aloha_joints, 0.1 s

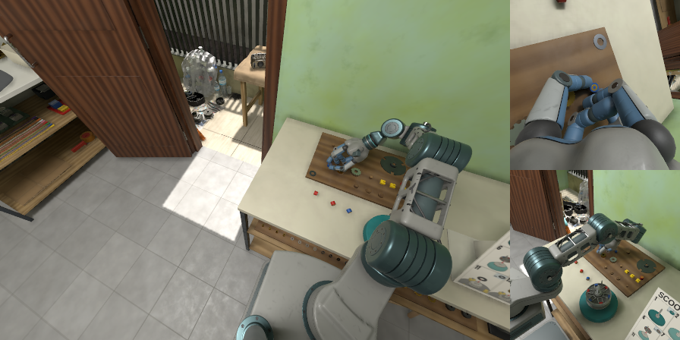R joints 22 -15 68 59 -67 55 24, 620 94 831, -26 56 -79, 90 43 0, 16, tips 0 -20 157, -15 0 130, 0 14 158, 23 0 97. Torso joints 582. Base. Camera 5 192 1542, 51 23 -83, 41 -91 0
[0.391, -0.270, 1.194, 1.035, -1.164, 0.966, 0.413, 0.10, 0.000, -0.020, 0.157, -0.015, 0.000, 0.130, 0.000, 0.014, 0.158, 0.023, 0.000, 0.097, 0.582, 0.000, 0.000, 0.000]

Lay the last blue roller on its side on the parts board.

[0.391, -0.270, 1.194, 1.035, -1.164, 0.966, 0.413, 0.00, 0.000, -0.020, 0.158, -0.017, 0.000, 0.127, 0.000, 0.008, 0.156, 0.023, 0.000, 0.099, 0.582, 0.000, 0.000, 0.000]
